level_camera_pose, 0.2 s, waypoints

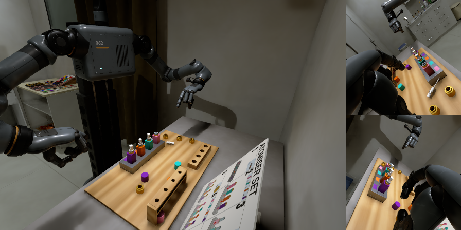R -263 313 392, 23 94 25, 64 -34 69, 9, tips 18 28 107, 25 64 109, 6 44 75, -13 40 67. L 76 312 823, -18 94 -30, 51 35 78, 71, tips 17 13 122, 29 -105 124, 6 -45 78, -13 -40 74. Camera 493, 1 40 91, 100 -4 0
R434578348523594525564466569009t500500500i500500500m500500500r500500500 L519578456482594470551535578071t500500500i500500500m500500500r500500500

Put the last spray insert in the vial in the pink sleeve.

Ri499500500r500500499 Lm500500497r500501494
